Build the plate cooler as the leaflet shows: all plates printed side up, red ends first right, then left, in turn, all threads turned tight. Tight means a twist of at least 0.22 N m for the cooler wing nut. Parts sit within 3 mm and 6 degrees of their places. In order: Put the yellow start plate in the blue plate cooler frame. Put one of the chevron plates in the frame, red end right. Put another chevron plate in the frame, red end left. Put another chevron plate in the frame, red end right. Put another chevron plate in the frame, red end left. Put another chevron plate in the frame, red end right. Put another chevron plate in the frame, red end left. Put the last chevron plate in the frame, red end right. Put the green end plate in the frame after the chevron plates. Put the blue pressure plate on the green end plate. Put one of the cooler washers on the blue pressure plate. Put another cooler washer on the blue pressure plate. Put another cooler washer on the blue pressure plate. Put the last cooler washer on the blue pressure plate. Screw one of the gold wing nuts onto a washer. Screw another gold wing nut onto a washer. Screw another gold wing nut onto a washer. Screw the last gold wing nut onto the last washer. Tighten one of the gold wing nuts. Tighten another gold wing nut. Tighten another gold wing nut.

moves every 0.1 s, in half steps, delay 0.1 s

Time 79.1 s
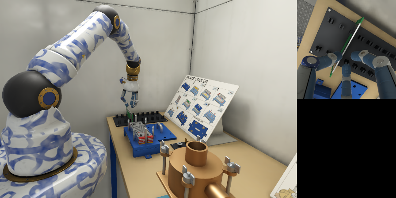C514 R474566488492598517595503532020t500482646i516509646m484509647e462468406

R500544500
R499534498502500499500
R500520500
R502510499
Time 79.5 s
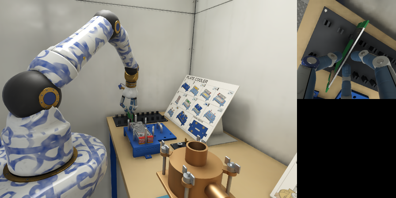C514 R474575489492598519595501532020t500482646i516509646m484509647e463472409

hold
hold
hold
Rt500505500i496498500m505497500
hold
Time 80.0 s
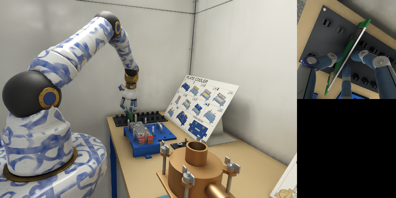C514 R474576489493598519595501532020t500482646i516509646m484509647e463472409

Rt500505500i496498500m505497500
Rt500505500i496498500m505497499
Rt500505500i496498500m505497500
Rt500505500i496498500m505497500
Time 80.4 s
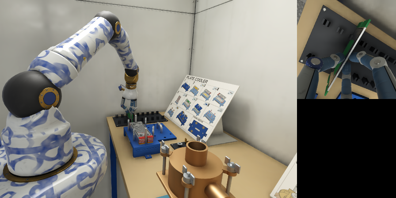C514 R474576489493598519595501532009t500488647i512507646m489506647e463472409

Rt500499500i496497500m500500499
Ri496497500m499500499
R500500500t500499499i495497500
Rt500503499i499499499m502498499
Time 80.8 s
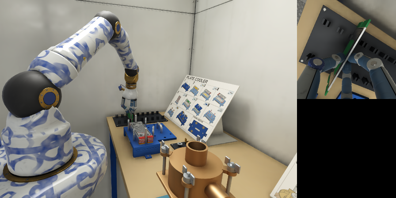C514 R474576489493598519595501532005t500488647i508505647m491506647e463472409

Rt500512494i489493492m512493493
Rt500520489i480487483m522487484
Rt500524485i474483477m527484478
Ri475484478
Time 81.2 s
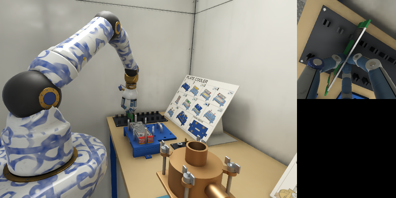C514 R474576489493598519595501532000t500490646i505504646m494504645e463472409

R500488500
R500472500t500522486
R503448495498500501500
R507426489496502501500
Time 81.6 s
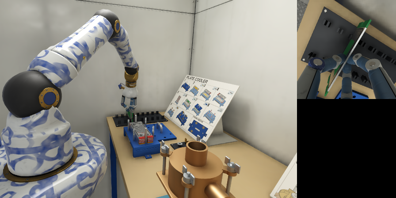C514 R474573489492598519595501532000t500491646i505504645m495504645e462471408

R519424471490502507500
R533436448480504516500
R543450422473506527500
R552456397465506538500
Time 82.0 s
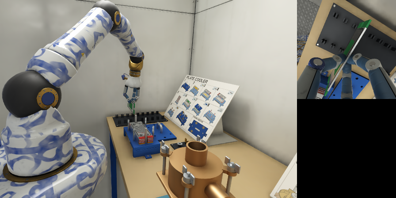C514 R478558481485598510595511529000t500491646i505504645m495504645e464466403

R553462378462506549500e578520468
R550474368463506559500
R546490363471506569500
R544510361480506579500
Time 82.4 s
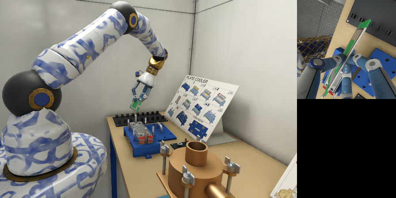C514 R488551455451587489585550518000t500491646i505504645m495504645e478468396

R542526368489506581500
R541538385498506576500
R532540413503506560500
R524532441504504541500
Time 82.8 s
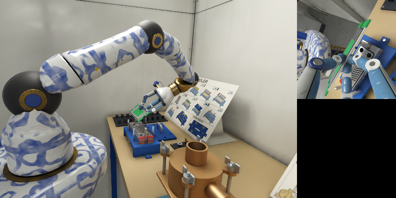C514 R496556429413549488548587512000t500491646i505504645m495504645e499483386

R514518469503502522500
R505508488
hold
R498500499
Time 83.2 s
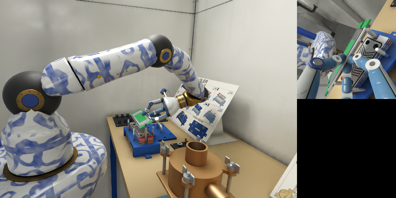C514 R498559424407536491535593513000t500491646i505504645m495504645e506493382

hold
hold
R500508500498500501500
R500516500496500501500
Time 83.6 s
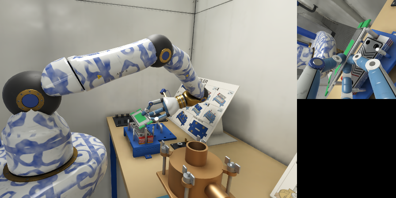C514 R498559424407537490535593513000t500491646i505504645m495504645e506493382

R500522500
R500526500
R500530500
R500532500
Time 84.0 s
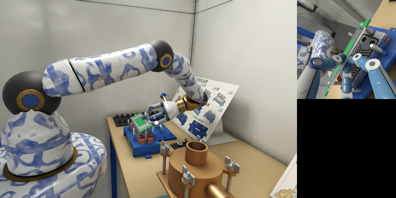C514 R498564424407536490535593511000t500491646i505504645m495504645e507496383

R498530501
R500524500
hold
hold
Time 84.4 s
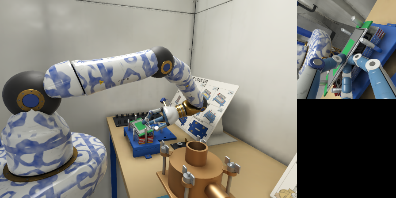C514 R498569424407535490534593511000t500491646i505504645m495504645e507501384

hold
Rt500512494i486491491m513492491
R500500500t500499500i499500500m501500500
R500498500i501500500m499500500
R502496501t500499499i501500499m499500499
R512496505t500499499i501500499m498500499
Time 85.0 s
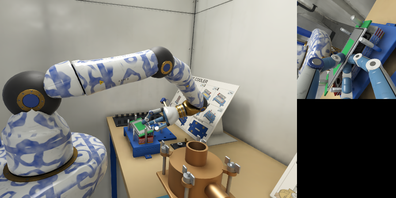C514 R498569424407536490535593511003t500489646i506506647m493505646e507501384

R521494508t500498499i502500499m498500499
R521478513498500492500t500493500i508503500m494503500
R516464518497498482500i509504501m492504501
R506468527493498464500t500496501i507503501m492502501
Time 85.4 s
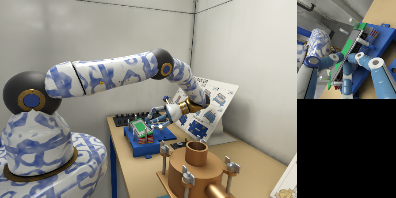C514 R502566426409539489538592510012t500484646i511507646m489508645e507502385

R501486537493496448500m496501501
R507500544496494430500m499500500
R518510547503492420500m501500500
R532516551513488417500
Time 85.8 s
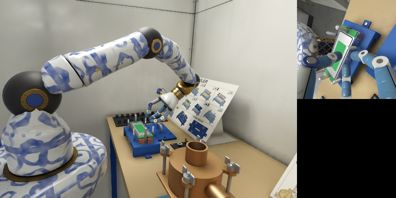C514 R504565434433572484572569509021t500482646i516509647m484509646e498487390

R539518555517486418500
R539516555522484427500
R533514553525484438500
R524510539520486456500
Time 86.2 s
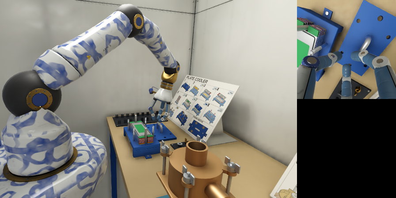C514 R513570445481598491595520524020t500482647i516509647m484509646e484470393

R512506528515492473500
R506504513508496485500
hold
hold
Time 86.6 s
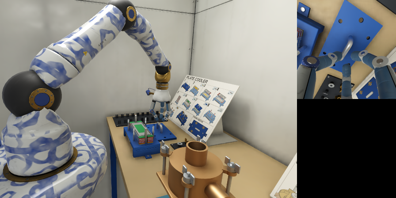C514 R516572450499600500595501530020t500482647i516509647m484509646e478466394

hold
hold
R500512500t500497500i503501500m497501500
R500524500t500495500i504502500m496502500
R500532500
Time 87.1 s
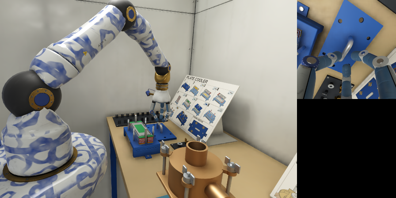C514 R516573450499600500595501530023t500481647i517510647m483510646e477466394

R499534498
R499530498
R500522500
hold
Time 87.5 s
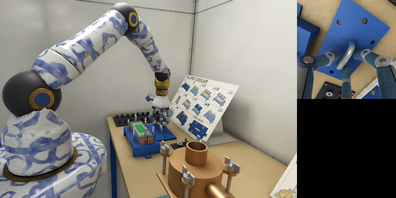C514 R516580450499600500595501530029t500477647i520511647m481511646e479469396

R500502500
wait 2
Rt500505500i496498500m503498500
hold
Rt500505500i496498500m504498500
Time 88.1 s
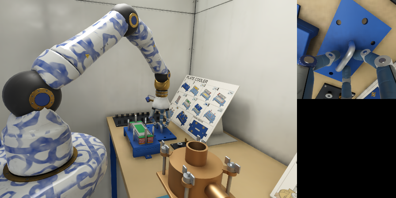C514 R516581450499600500595501530026t500479647i518510647m482511646e479470397

Rt500505500i495497500m504498500
Rt500505500m504498500
Rt500505500i495497500m504498500
Rt500499500i495497500m504498500
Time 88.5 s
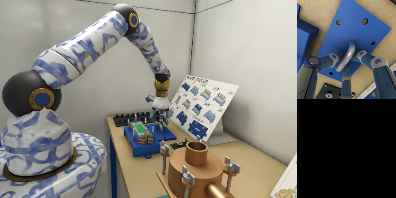C514 R516581450499600500595501530015t500485647i513508647m486508646e479470397

Ri495497499m504497500
Rt500499499i495497499m504497500
Ri494497499m504497500
Ri495497500m505497500
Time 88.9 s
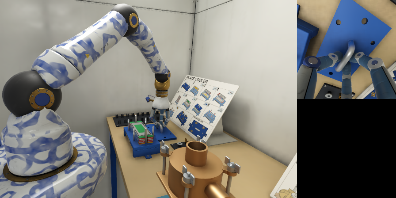C514 R517581450499600500595501530011t500483647i509506647m490507647e479470397

Ri495496500m505497500
Rm506496499
Rt500509496i489492492m511493492
Rt500517491i479487482m521487483
